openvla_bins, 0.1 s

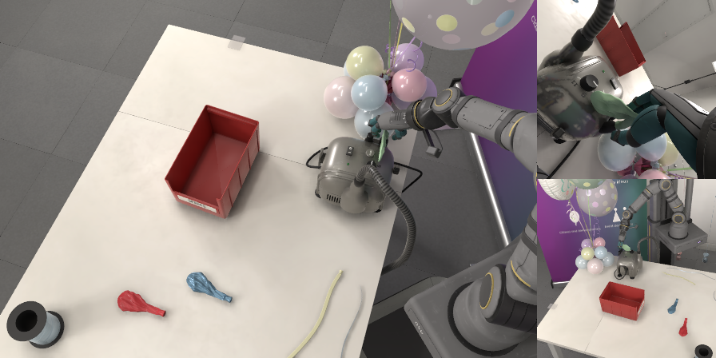R 277 -103 1185, 10 27 96, -95 -25 17, 27, tips 13 20 105, 17 59 105, 3 59 106. Camera 1184, -3 -46 -89

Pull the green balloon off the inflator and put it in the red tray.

128 128 128 128 128 128 68 128 132 128 128 125 128 128 125 128
